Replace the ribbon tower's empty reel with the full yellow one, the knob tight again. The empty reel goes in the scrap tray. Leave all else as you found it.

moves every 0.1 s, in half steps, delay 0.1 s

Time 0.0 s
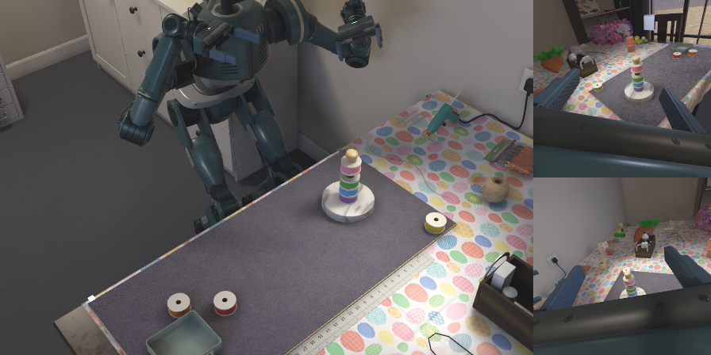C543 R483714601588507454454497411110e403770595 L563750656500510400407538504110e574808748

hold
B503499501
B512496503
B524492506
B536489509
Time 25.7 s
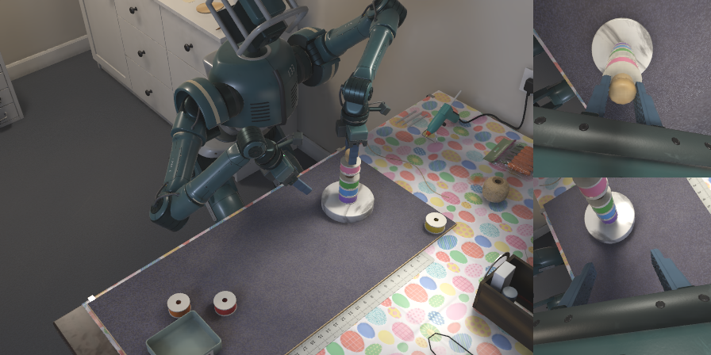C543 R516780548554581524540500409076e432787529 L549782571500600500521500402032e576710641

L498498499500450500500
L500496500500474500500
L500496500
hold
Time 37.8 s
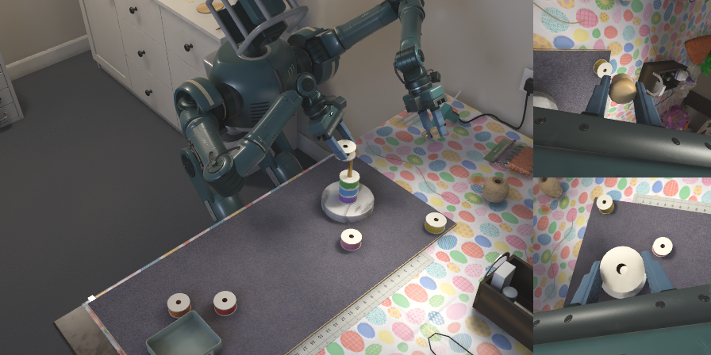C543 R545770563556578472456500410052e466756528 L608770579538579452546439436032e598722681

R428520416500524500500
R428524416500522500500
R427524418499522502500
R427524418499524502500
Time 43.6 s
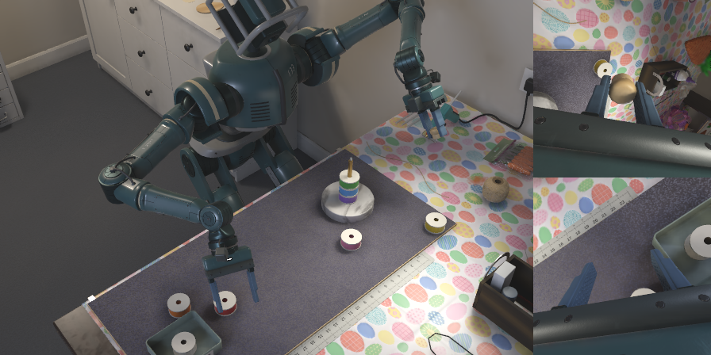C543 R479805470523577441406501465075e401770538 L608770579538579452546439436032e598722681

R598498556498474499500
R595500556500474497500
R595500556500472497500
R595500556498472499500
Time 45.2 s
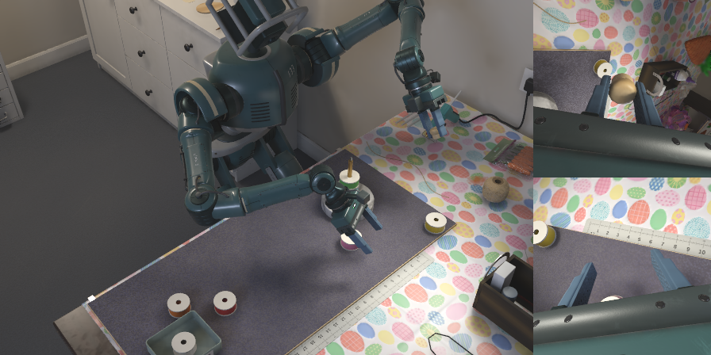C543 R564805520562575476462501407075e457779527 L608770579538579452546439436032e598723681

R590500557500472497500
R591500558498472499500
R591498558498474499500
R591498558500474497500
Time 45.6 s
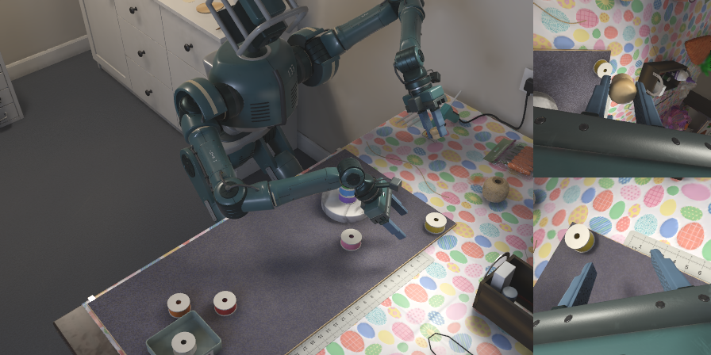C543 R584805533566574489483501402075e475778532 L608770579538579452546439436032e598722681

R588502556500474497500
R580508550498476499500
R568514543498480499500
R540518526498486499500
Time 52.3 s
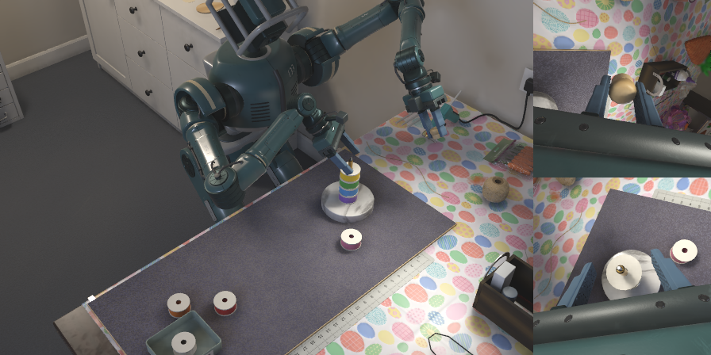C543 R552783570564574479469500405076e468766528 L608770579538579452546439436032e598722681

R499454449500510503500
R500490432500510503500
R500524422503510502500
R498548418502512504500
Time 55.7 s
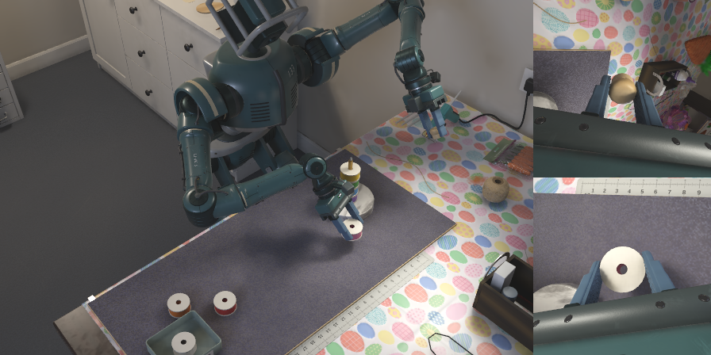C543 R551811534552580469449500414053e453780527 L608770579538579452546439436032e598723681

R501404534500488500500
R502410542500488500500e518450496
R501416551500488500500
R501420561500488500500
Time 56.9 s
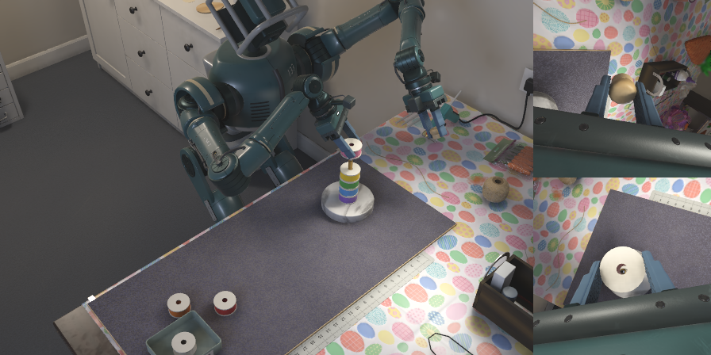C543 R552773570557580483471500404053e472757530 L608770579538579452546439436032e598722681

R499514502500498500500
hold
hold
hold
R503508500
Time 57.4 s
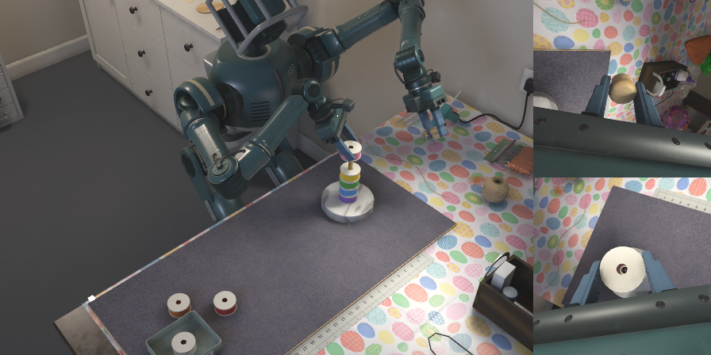C543 R552775571558580484473500404053e471759530 L608770579538579452546439436032e598722681

R506518502
R503524502
R502528501
R500534500
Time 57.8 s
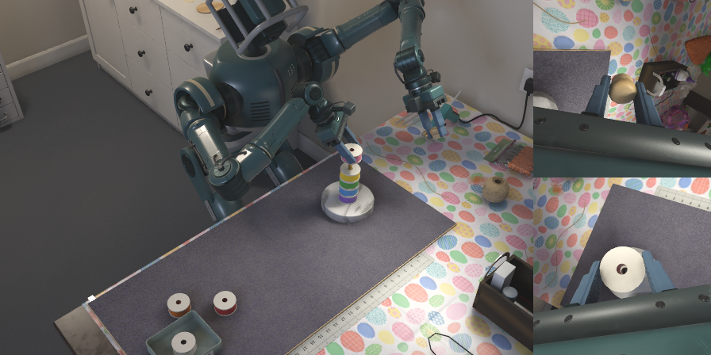C543 R552778571558580484473500404053e471761530 L608770579538579452546439436032e598722681

R500538500
R500534500
R500526500
R500512500
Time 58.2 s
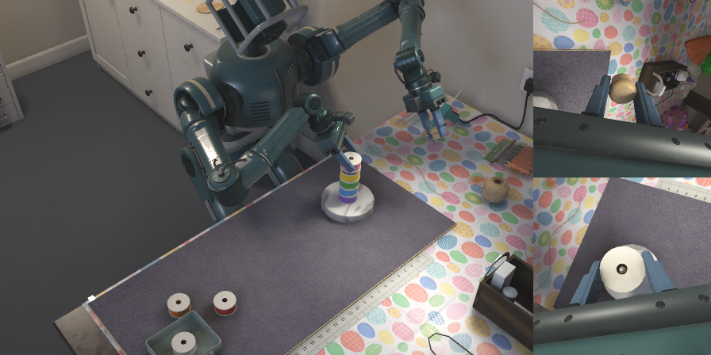C543 R552786571558580484473500404053e470765529 L608770579538579452546439436032e598722681

hold
hold
R500500500500500500522
R500496500
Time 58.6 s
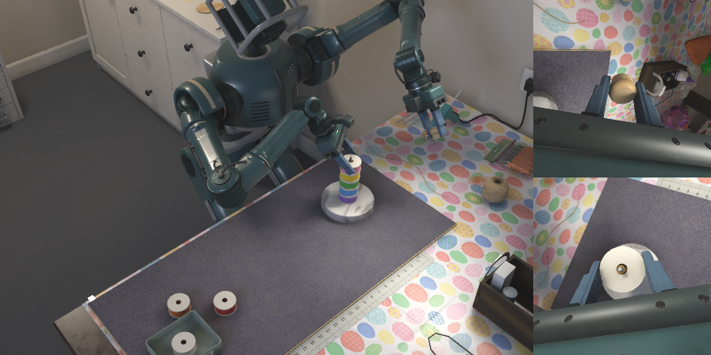C543 R552788571558580484473500404053e470766529 L608770579538579452546439436032e598722681

R500486500
R498474499500498500500 L498500499
R486460492500488500500 L487500497503500502500
R471450482500476500500 L471500495506500505500
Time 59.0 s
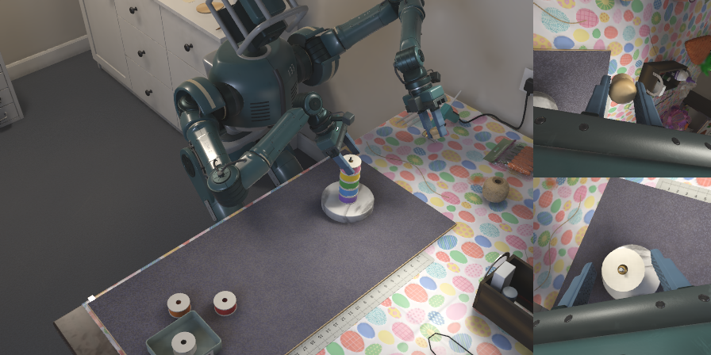C543 R552785571558580484473500404075e470764529 L608770579538579452546439436032e598722681

R449458468500468500500 L446498491513500510500
R433472456499464502500 L420500489521500516500
R422486450499462502500 L398500484526500522500
R421496449500462500500 L389500483527500524500
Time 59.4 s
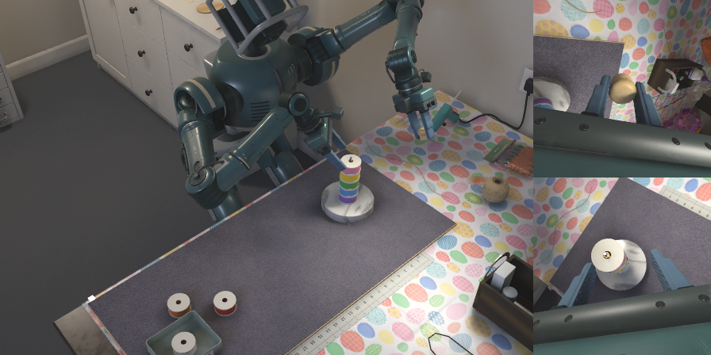C543 R542776564560580497495500400075e455764525 L597770577532586460551449431032e595718674

R421504449500462500500 L387498483530502523500e463474423
R422508450499462502500 L385496484530502523500e459478423
R430516456499466502500 L387496483527500524500
R446524465499470502500 L393498485527500524500
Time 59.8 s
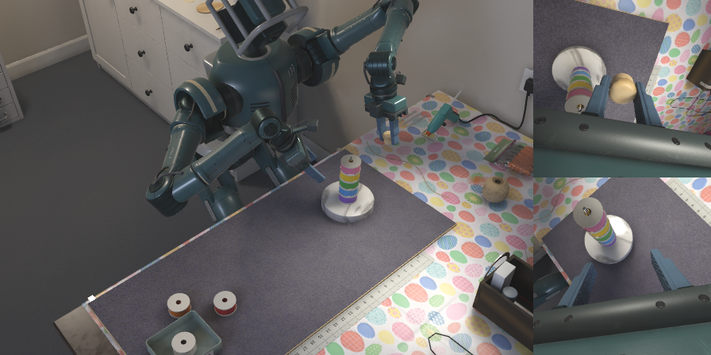C543 R524776553558580514524500403075e430769526 L571770574516597481557475422032e587712657

R464526477499478502500 L410500488524500521500
R485522491500488500500 L436504491516500515500
R497512498500494500500 L464512495508500509500
L484520498
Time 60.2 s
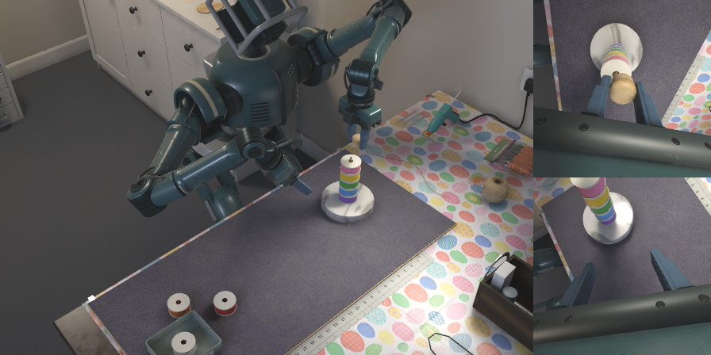C543 R516781548554581523540500408075e420772529 L551770571501600498560498420032e581712643

L496514499
hold
hold
L501512498
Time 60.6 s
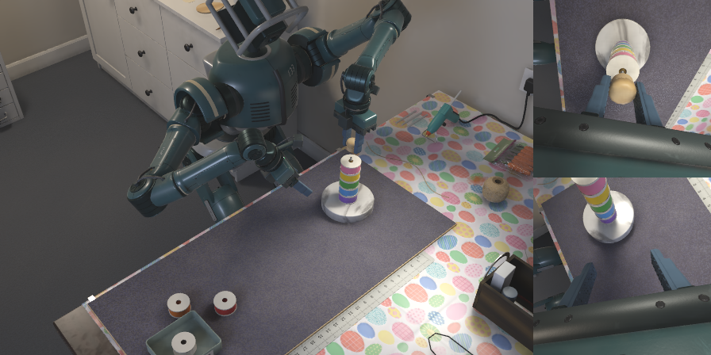C543 R516782548554581524541500409075e420772529 L549773571500600500560500420032e580713641

L501524498501500498500
L500532500
L500534500
L500530500
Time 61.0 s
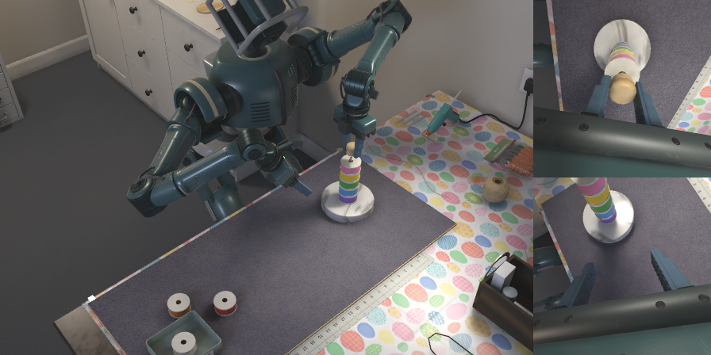C543 R516782548554581524541500409075e420772529 L549777571500600500560500420032e581715640

L500520500
L500512500
L501504498
L503502500
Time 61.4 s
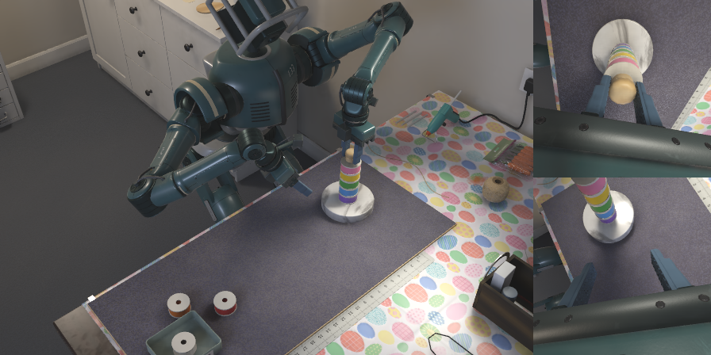C543 R516782548554581524541500409075e420772529 L549782571500600500560500420032e582716639

hold
L503502500500502500500
L503502500500522500500
L503502500500546500500
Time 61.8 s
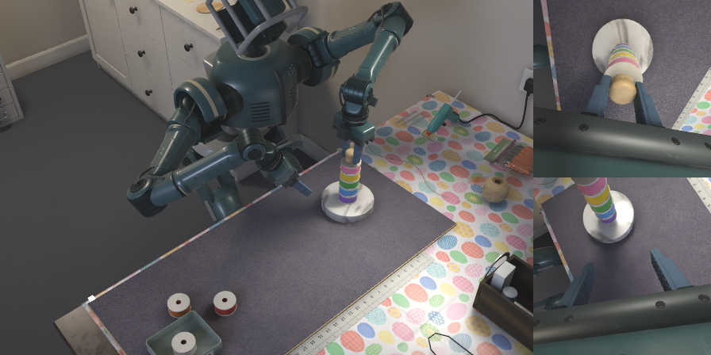C543 R516782548554581524541500409075e420772529 L549782571500600500557500418032e582716639

L503502500498574499500
L503502500498594499500
L504502498498606499500
L504502498497608500500
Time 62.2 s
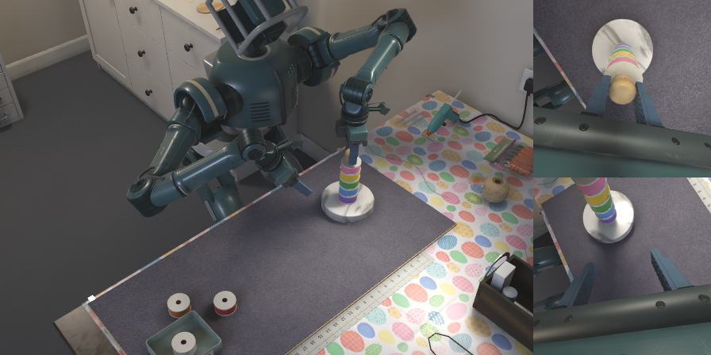C543 R516782548554581524541500409075e420772529 L549782571500600500501500400032e585720638

L504502498497606500500e514522498
L504502498496606499500
L504502498496606499500
L504502498497606500500
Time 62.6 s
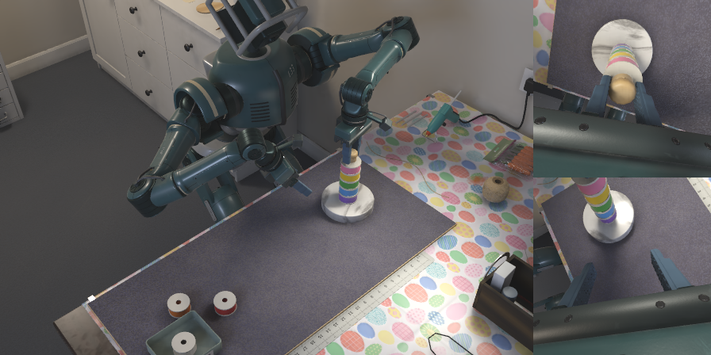C543 R516782548554581524540500409075e420772529 L549782571501600500429501430032e587725637

L504502498497608500500
L504502498497606500500
L504502498499606502500
L502504497499608502500e508520496
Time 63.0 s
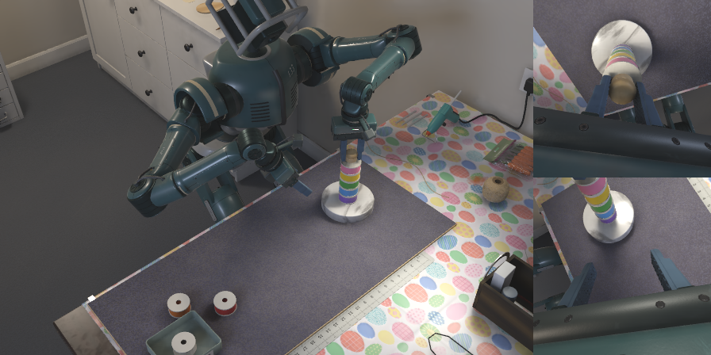C543 R516782548554581524540500409075e420772529 L549782571501600500400501503032e590731636

L502504497499606502500
R500502500 L502504497499606502500
L502504497499606502500
L501504498499608502500
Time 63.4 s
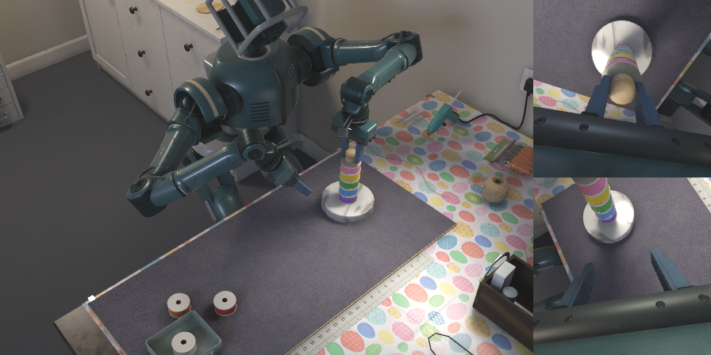C543 R516782548554581524541500409075e420772529 L549782571500600500432500574032e591735634

L501504498500608500500
L503504500500606500500e504514498
L503504500499606502500
L503504500500606500500
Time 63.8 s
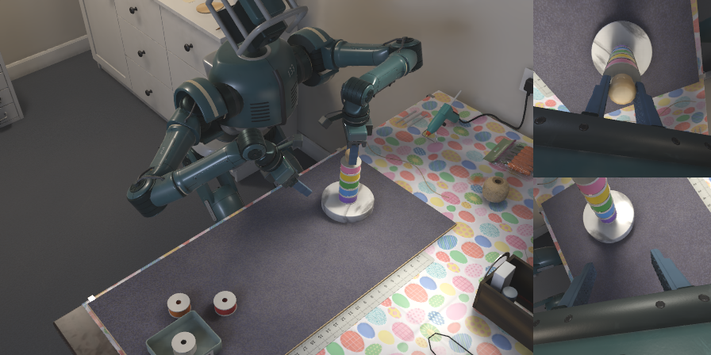C543 R516782548554581524541500409075e420772529 L549782571500600500506500600032e592740633

L503504500498608499500
L503504500497606500500
L503504500499606502500e500496503
L503504500499606502500
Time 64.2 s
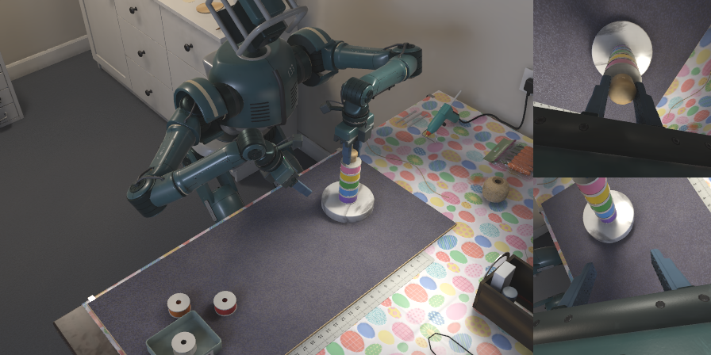C543 R516782548554581524540500409075e420772529 L549782571500600501577500564032e593743632

L503504500497606500500e503504502
L504504501497602500500
L504504501500580500500
L504504501500552500510
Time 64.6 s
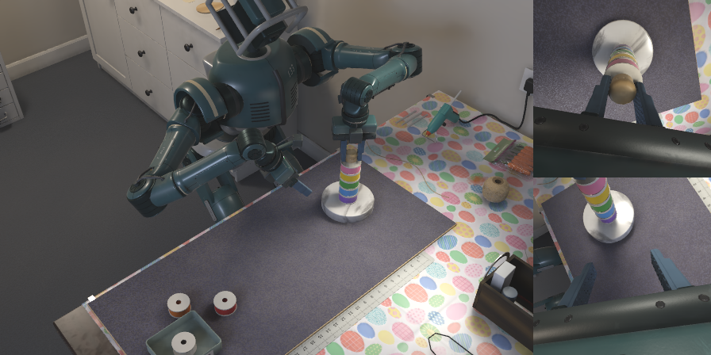C543 R516782548554581524540500409075e420772529 L549782571500600500600500493032e593743632

L504504501500518500500
L502502501500486500500
L500498500502446501500
L500498500502414501500
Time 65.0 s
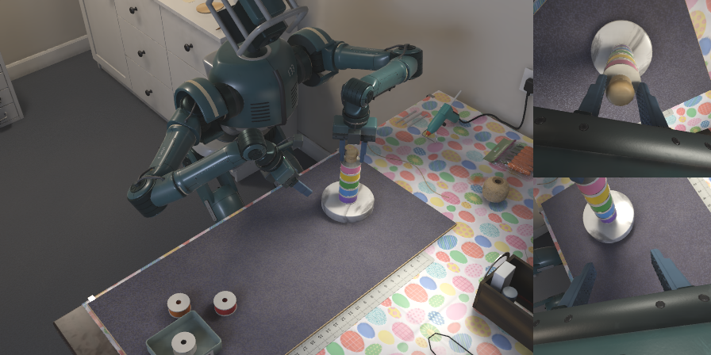C543 R516782548554581524541500409075e420773529 L549782571500600500600500490042e593744632

L500500500501400498500
L500500500501396498500e498480506
L500500500500396500500
L500500500500396500500
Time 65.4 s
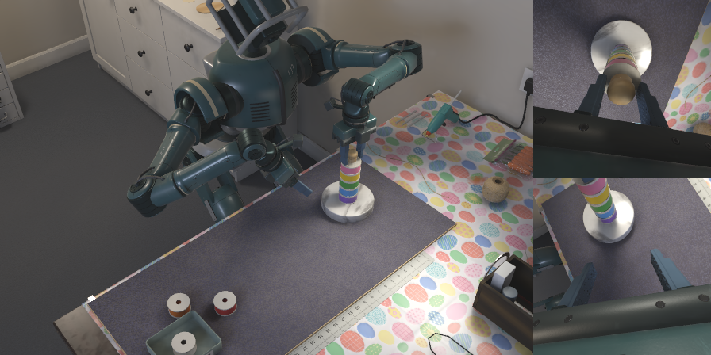C543 R516782548554581524541500409075e420772529 L549782571500600500579499562042e592741632

L500500500502398501500
L498498499502396501500e497480508
L500500500500396500500
L500500500500396500500
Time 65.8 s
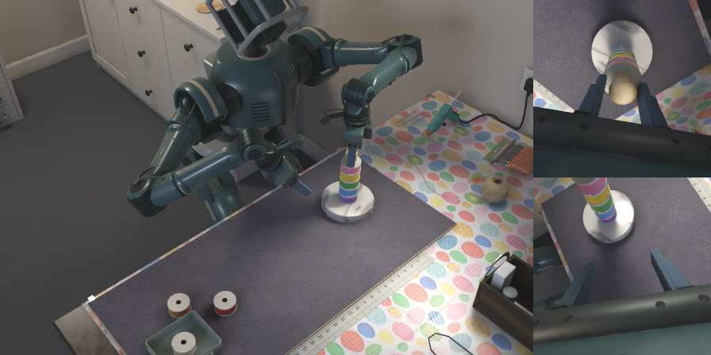C543 R516782548554581524541500409075e420772529 L549782571500600501512500599042e592738634

L500500500500396500500
L500498500500396500500
L497500500502398501500e492476507
L500500500502396501500
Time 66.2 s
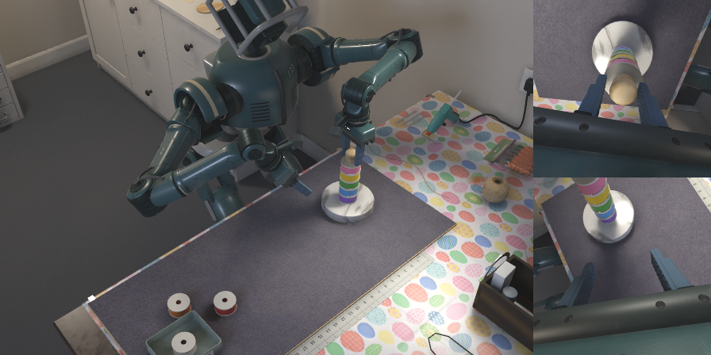C543 R516782548554581524541500409075e420772529 L549782571500600500438500578042e591734635

L500500500500396500500
L500500500500396500500
L500498500502396501500
L498500499502398501500e485472506
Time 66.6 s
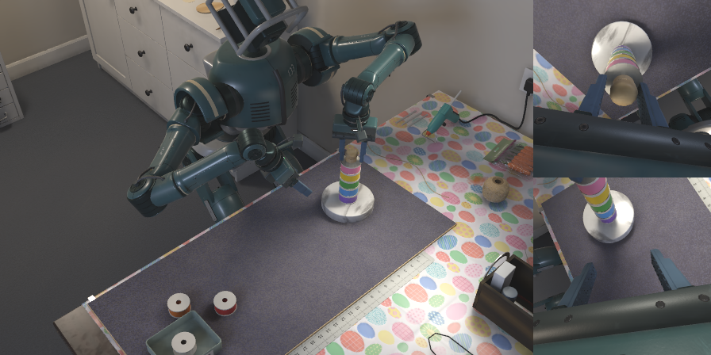C543 R516782548554581524541500409075e420772529 L549782571500600499400500510042e589729637

L498500499502398501500
L500498500502396501500
L500500500503394500500
L500500500503396500500
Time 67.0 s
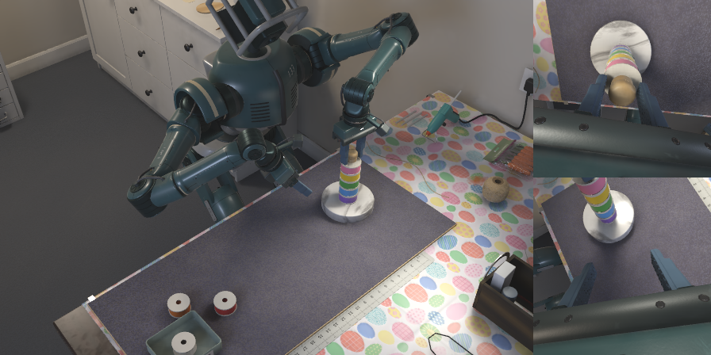C543 R516782548554581524541500409075e420773529 L549782571500600500423500436042e587723638

L498498499500398500500
L500500500500398500500e479468507
L500500500502396501500
L500500500502396501500
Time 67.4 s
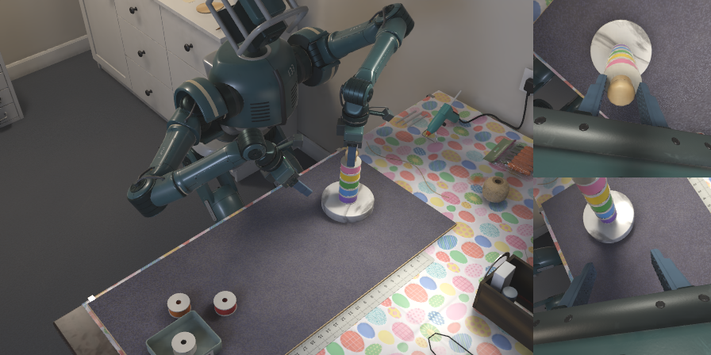C543 R516782548554581524541500409075e420772529 L549782571500600500491500400042e582717639

L500500500502396501500
L499498502503400500500
L500498500503424500500
L498500499500450500500
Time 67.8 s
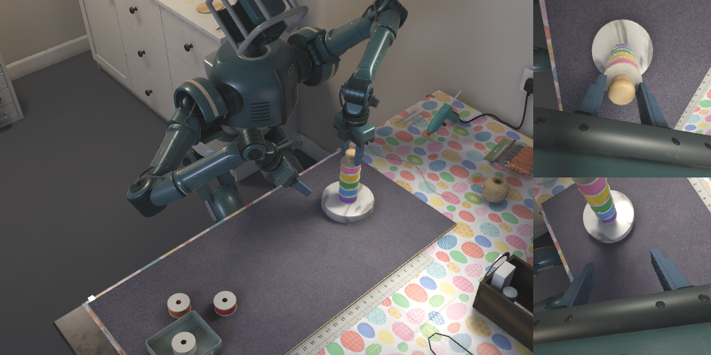C543 R516782548554581524541500409075e420772529 L549782571501600501562500422042e577711640

L500500500499474502500
L500500500500492500500
L500500500
hold
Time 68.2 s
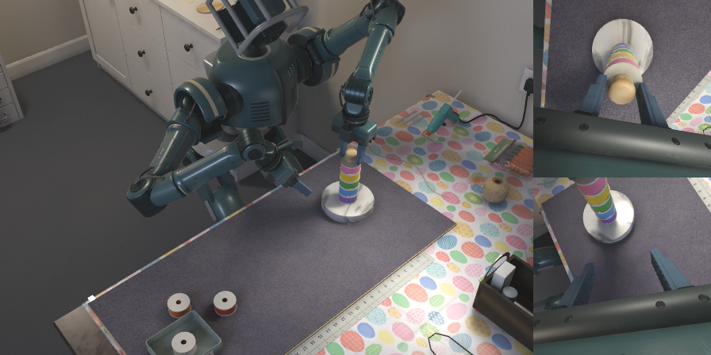C543 R516782548554581524541500409075e420772529 L549782571500600500575500433042e575709640

hold
hold
L500500500500510500479
L500500500500524500500
L500500500500556500500
